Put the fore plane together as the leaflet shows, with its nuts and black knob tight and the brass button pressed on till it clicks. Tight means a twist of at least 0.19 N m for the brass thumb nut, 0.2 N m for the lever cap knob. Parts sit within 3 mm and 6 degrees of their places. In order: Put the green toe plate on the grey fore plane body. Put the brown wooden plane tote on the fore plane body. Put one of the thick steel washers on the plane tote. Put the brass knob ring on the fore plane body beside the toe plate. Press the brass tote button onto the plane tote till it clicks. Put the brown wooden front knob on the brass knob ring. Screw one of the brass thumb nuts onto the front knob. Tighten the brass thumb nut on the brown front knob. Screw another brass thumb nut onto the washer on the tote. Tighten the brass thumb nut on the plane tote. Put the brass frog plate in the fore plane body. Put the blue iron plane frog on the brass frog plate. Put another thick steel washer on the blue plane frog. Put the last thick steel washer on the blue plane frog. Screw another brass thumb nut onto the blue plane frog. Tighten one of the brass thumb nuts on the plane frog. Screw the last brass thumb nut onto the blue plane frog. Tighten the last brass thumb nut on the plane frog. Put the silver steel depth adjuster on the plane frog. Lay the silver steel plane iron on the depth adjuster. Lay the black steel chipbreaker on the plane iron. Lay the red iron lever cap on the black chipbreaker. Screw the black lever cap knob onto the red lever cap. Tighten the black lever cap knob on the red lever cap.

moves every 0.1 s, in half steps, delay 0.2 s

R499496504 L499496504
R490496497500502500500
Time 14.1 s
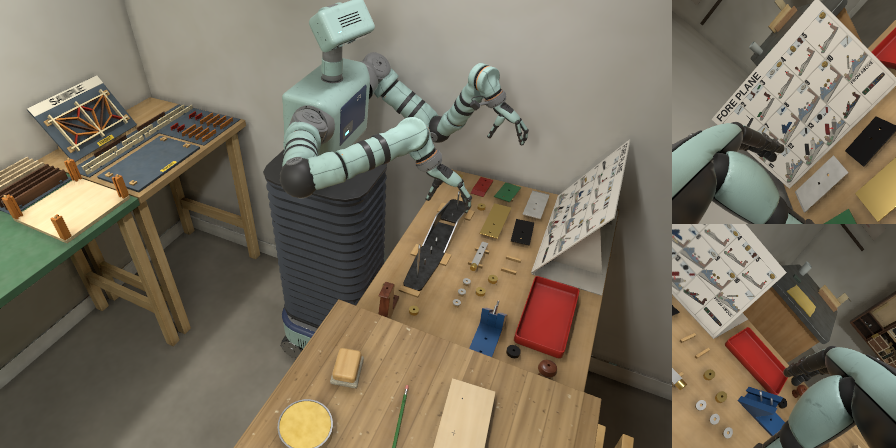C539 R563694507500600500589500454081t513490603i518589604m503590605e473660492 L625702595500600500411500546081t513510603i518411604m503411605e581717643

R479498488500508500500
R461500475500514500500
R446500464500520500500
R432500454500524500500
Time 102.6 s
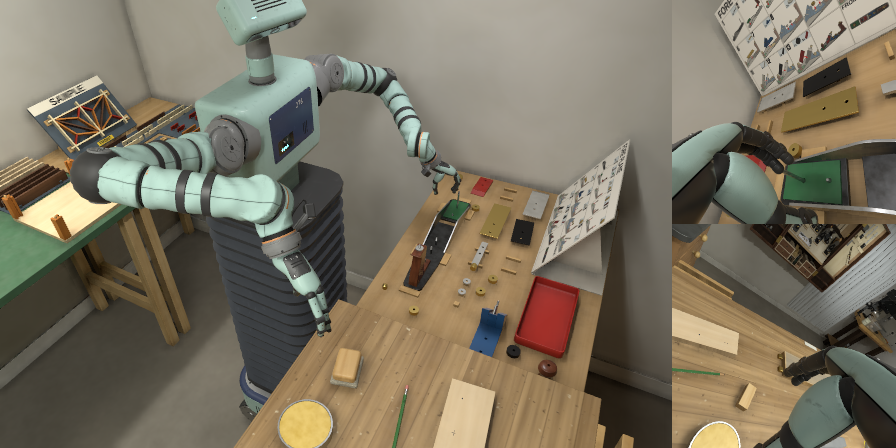C539 R483663395501600500551500414081t513490603i518589604m503590605e397612428 L582740588499600499404499473045t512490604i520432605m506431605e532671649

L548518609502468501500
L547520607500468500500
L543522599501470498500
L538524588502474499500
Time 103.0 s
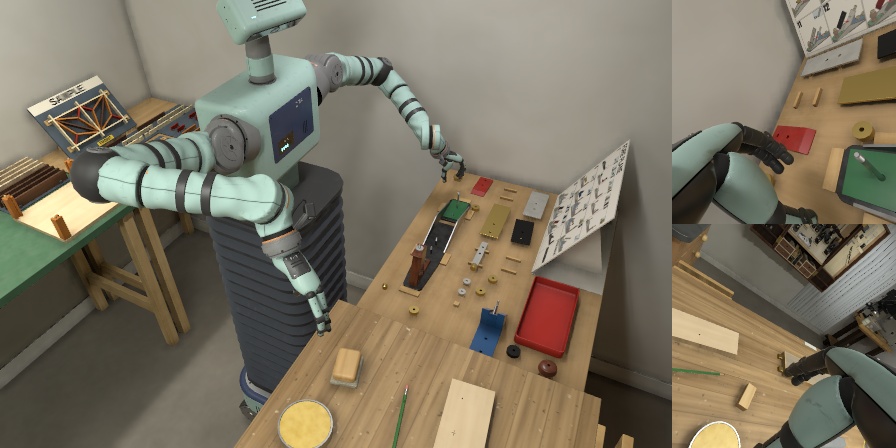C539 R483664395500600500551500414081t513490603i518589604m503590605e397612428 L592745613499600500413499450045t512490604i520432605m506431605e530666652

L531524573502476501500
L525526559500480500500
L519526545501486498500
L512524532502490499500
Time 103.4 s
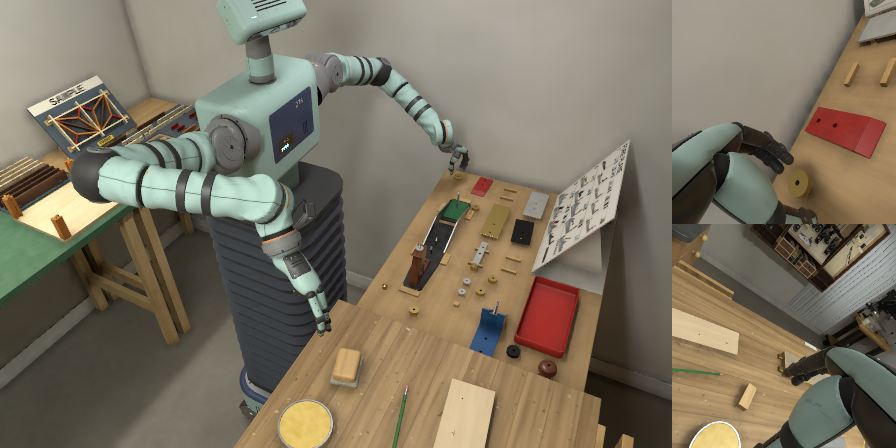C539 R483663395500600500551500414081t513490603i518589604m503590605e397612428 L600751632499600500425499434045t512490604i520432605m506431605e530668651

L507518519502494499500
L502514507
L499508502500498500500
L498500499
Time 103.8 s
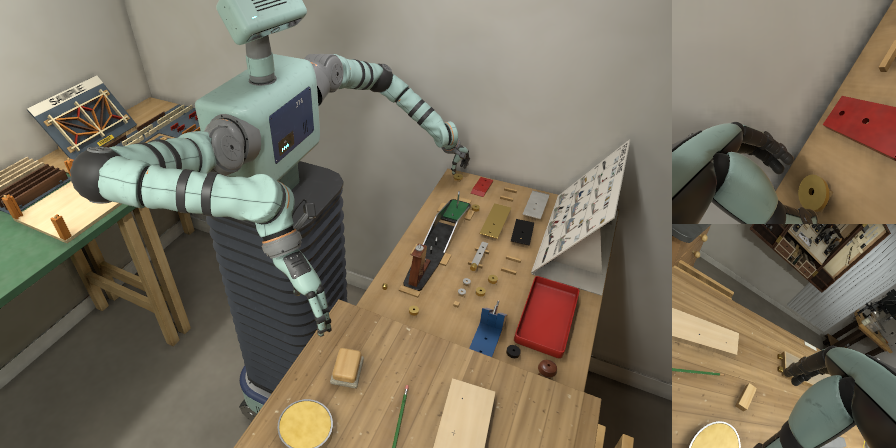C539 R483663395500600500551500414081t513490603i518589604m503590605e397612428 L603757638499600500430500429045t512490604i520432605m506431605e530672649

hold
hold
hold
hold
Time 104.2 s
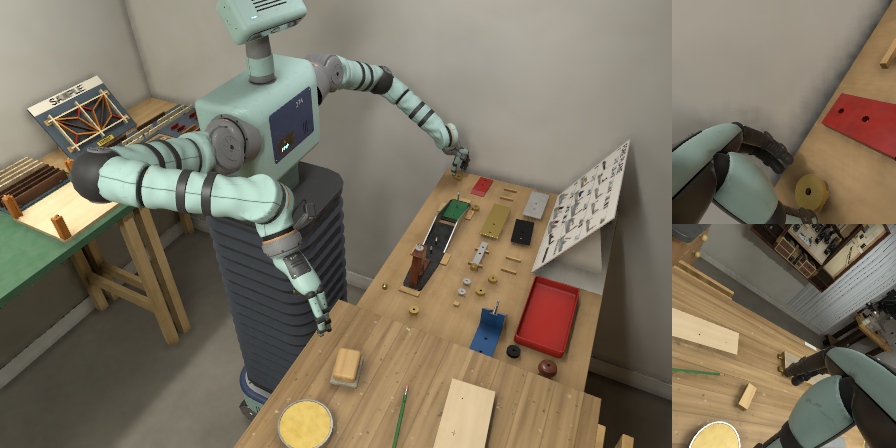C539 R483663395500600500551500414081t513490603i518589604m503590605e397612428 L603757638499600500430500428045t512490604i520432605m506431605e530673649

hold
L499496498
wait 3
L498510501499500498500e503502497
L499524502
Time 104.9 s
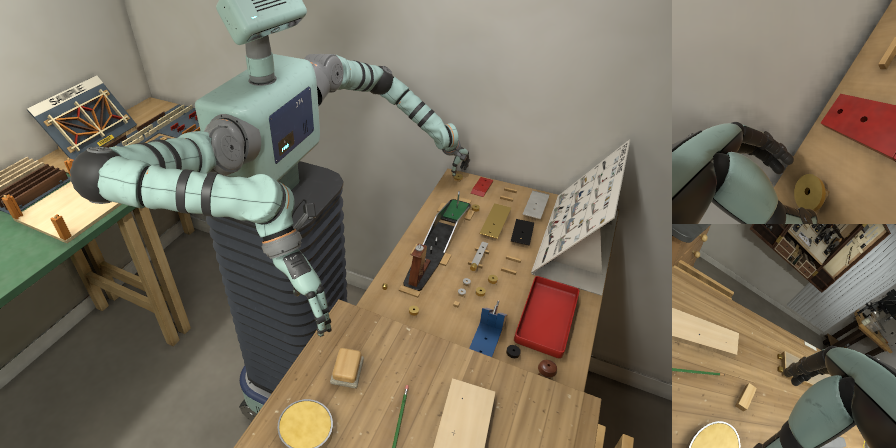C539 R483663395500600500551500414081t513490603i518589604m503590605e397612428 L603757637499600500430500428045t512490604i520432605m506431605e530673649

L499524502
L499518502
L498512499
L498506499
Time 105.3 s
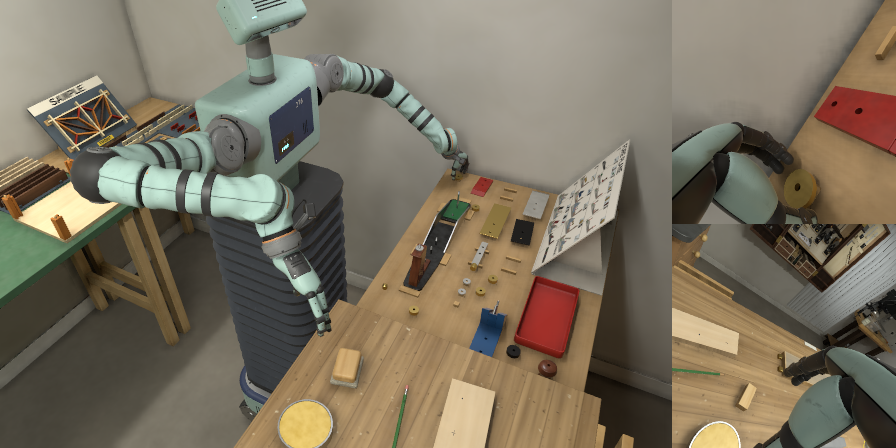C539 R483663395500600500551500414081t513490603i518589604m503590605e397612428 L603763638500600500430500428045t512490604i520432605m506431605e531676646

hold
hold
Lt500497500i500503500m500503500
Lt500494500i500505500m500505500
hold
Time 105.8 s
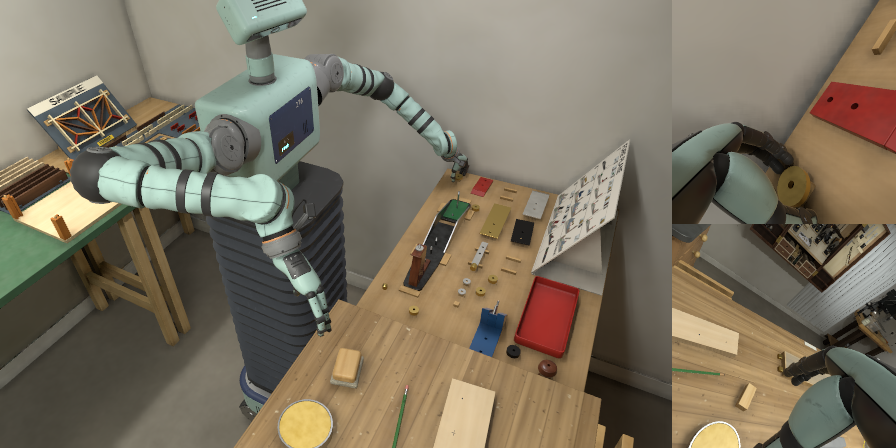C539 R483663395500600500551500414081t513490603i518589604m503590605e397612428 L603764638500600500430500428045t512489604i520432605m505432605e531676646

Lt500495500i500505500m500505500
Lt500496500i500505500m500505500
Lt500496500i500505500m500505500
Lt500496500i500506500m500505500
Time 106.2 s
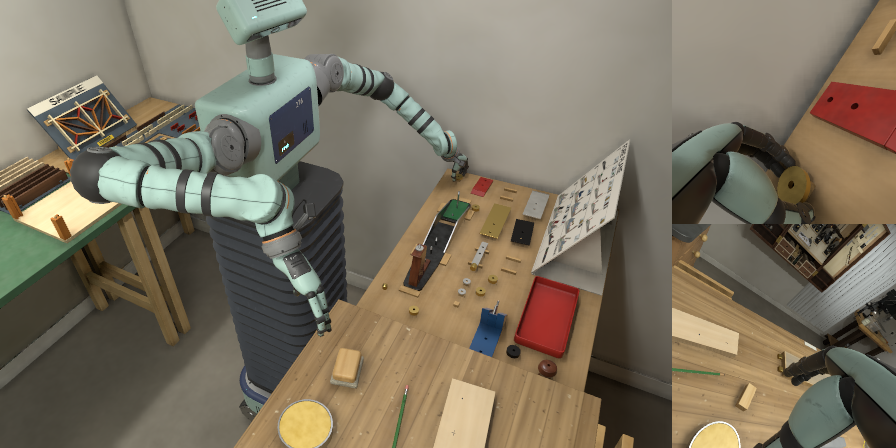C539 R483663395500600500551500414081t513490603i518589604m503590605e397612428 L603764638500600500430500428031t513483604i520439605m505438605e531676646

Lt500496500i499501500m500505500
Lt500497499i499502499m500501499
Lt501492498i499504498m500503498
Lt501487497i499507498m500505498
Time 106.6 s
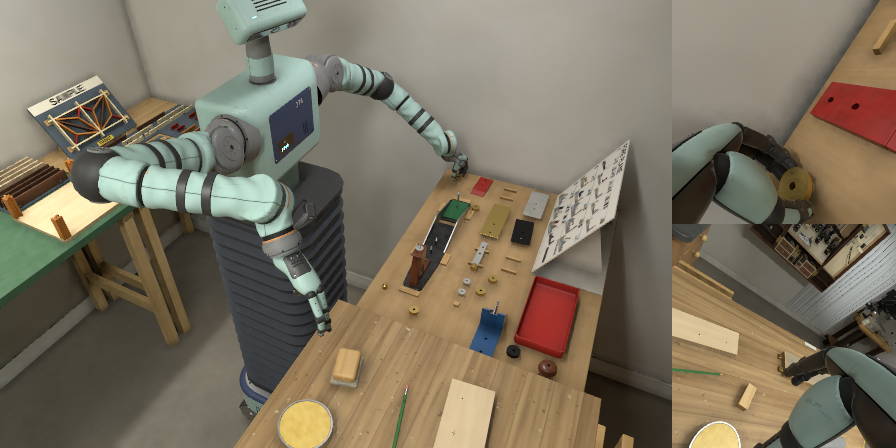C539 R483663395500600500551500414081t513490603i518589604m503590605e397612428 L603764638500600500430500428028t513482605i520441606m505441606e531676646

hold
Li499508499m500506499
hold
Lt501488497
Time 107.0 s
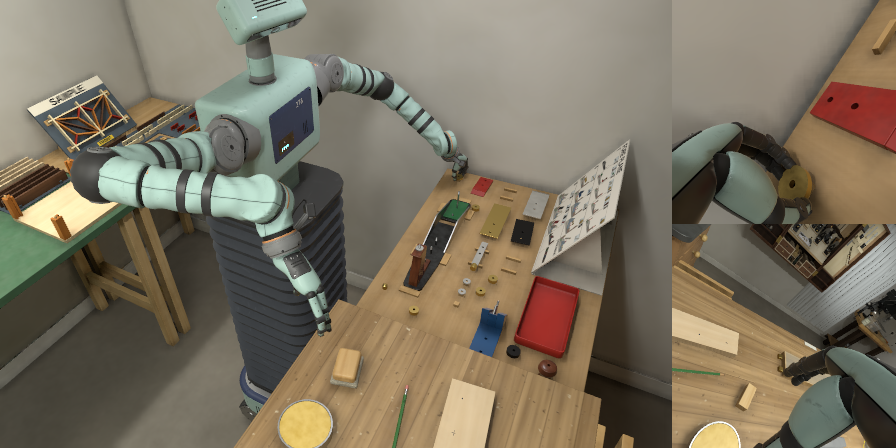C539 R483663395500600500551500414081t513490603i518589604m503590605e397612428 L603764638500600500430500428026t513480604i520441605m506442605e531676646

hold
hold
L499486498500502500500
L498474493500504500500
L496472484500508500500
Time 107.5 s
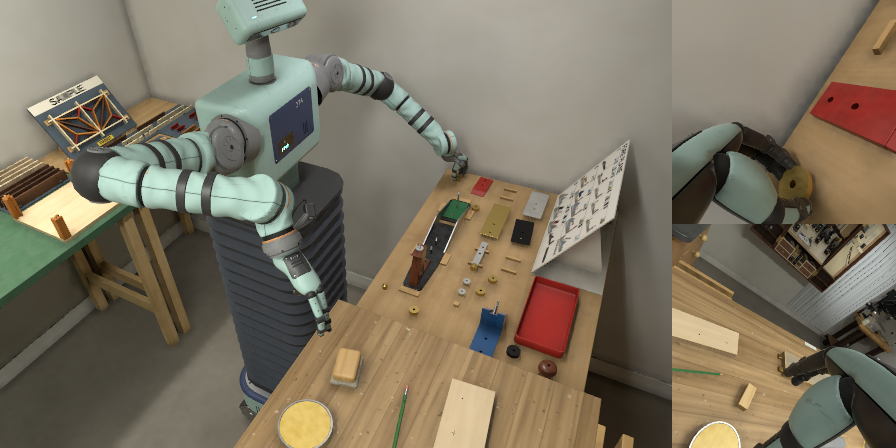C539 R483663395500600500551500414081t513490603i518589604m503590605e397612428 L603764638500600500430500428026t513480604i520441605m506442605e531676646

L493472475500514500500
L490470462500522500500
L487468444500528500500
L484462425500538500500
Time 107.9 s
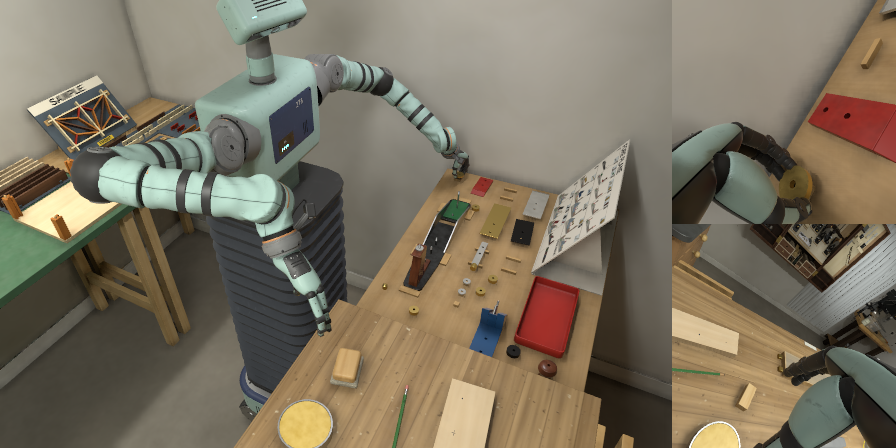C539 R483663395500600500551500414081t513490603i518589604m503590605e397612428 L602757632500600500422500437026t513480604i520441605m506442605e530672649

L482454410500548500500
L481452405499550502500
L480454409499548502500e515472500
L483460420498544499500
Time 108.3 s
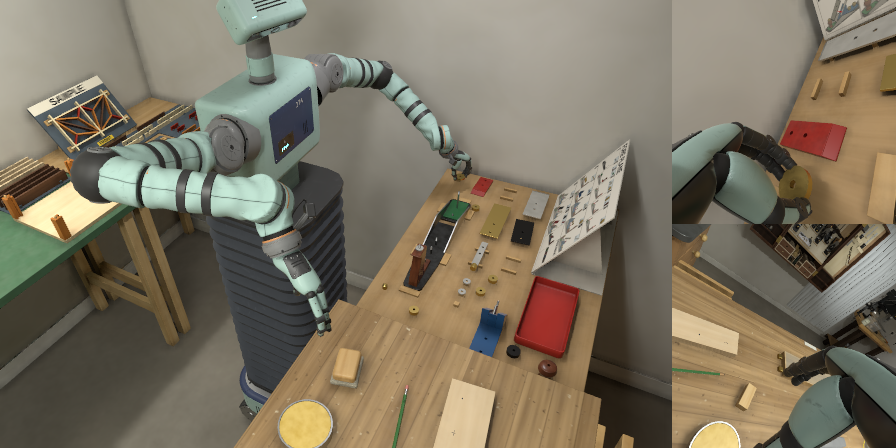C539 R483663395500600500551500414081t513490603i518589604m503590605e397612428 L599749616501600501408501461026t513480604i520441605m506442605e531667651

L487466430498538501500
L489476443499530502500
L490486456500524500500
L493498473498514499500
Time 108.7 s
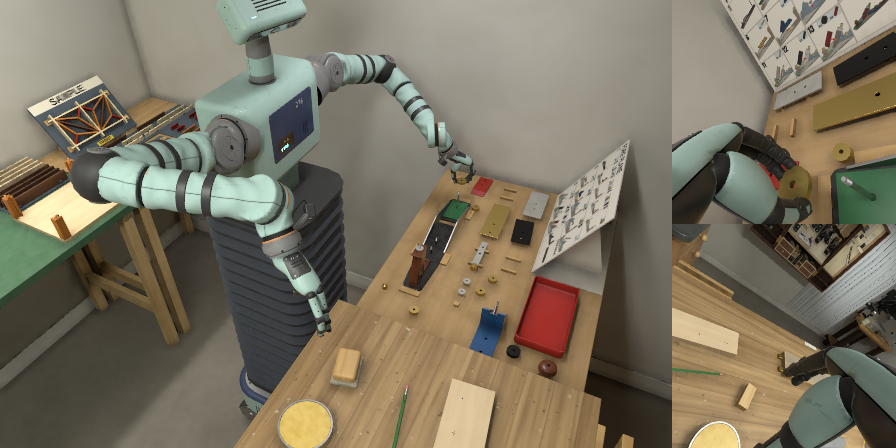C539 R483664395500600500551500414081t513490603i518589604m503590605e397612428 L596742598500600500400500491026t513480604i520441605m506442605e534664650

L497508489498506501500
hold
L498500501
hold
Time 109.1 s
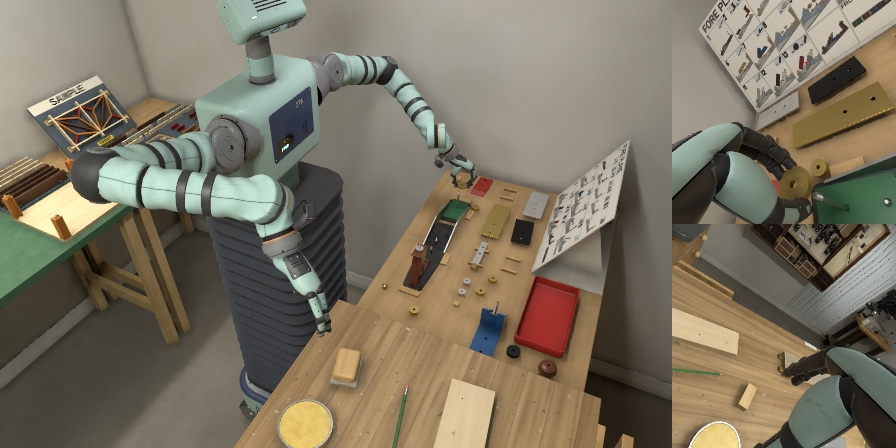C539 R483664395500600500551500414081t513490603i518589604m503590605e397612428 L595743593500600500400500501026t513480604i520441605m506442605e534665649

hold
L490500497501500498500
L483506493
L488508497
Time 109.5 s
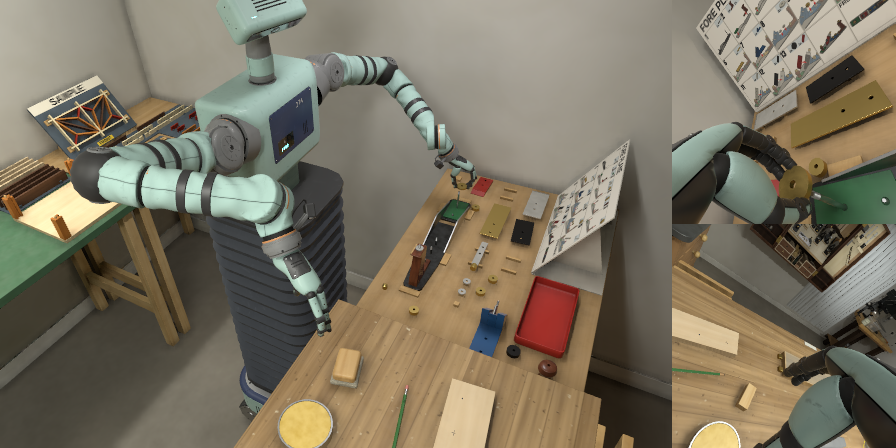C539 R483663395500600500551500414081t513490603i518589604m503590605e397612428 L594743593500600500400500501026t513480604i520441605m506442605e534666649

L496506499
L498504501
hold
hold
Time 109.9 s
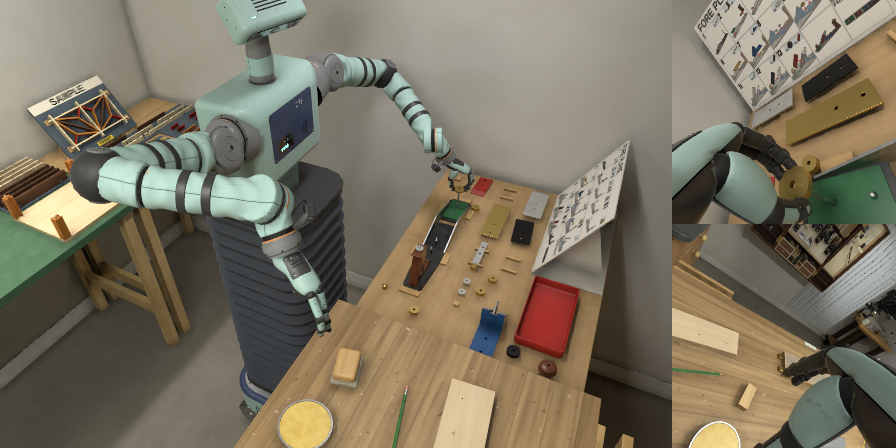C539 R483663395500600500551500414081t513490603i518589604m503590605e397612428 L593745592500600500400500501026t513480604i520441605m506442605e533667649

L500498500
hold
hold
L498498501
hold
